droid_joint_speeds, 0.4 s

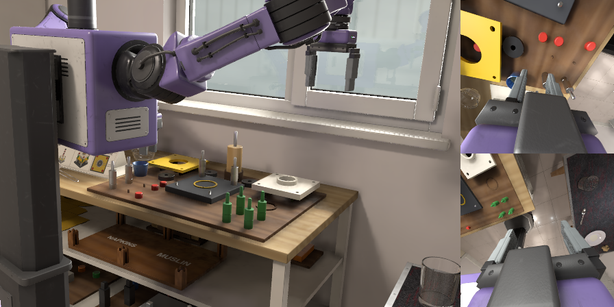R joints 161 65 35 99 -22 -123 66, 450 -400 419, 0 0 -100, 0 -100 0, 94. L joints 125 48 31 114 -62 -62 -10, 450 265 130, 0 0 -100, -97 -24 0, 41. Torso joints 823. Base. Camera -537 -947 515, 74 63 -24, 66 -75 4

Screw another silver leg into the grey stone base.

[0.00, 0.00, 0.00, 0.00, 0.00, 0.00, 0.00, 0.00, 0.42, 0.13, -0.50, 0.28, -0.12, 0.16, 1.46, 0.57, 0.000, 0.000, 0.000, 0.000]
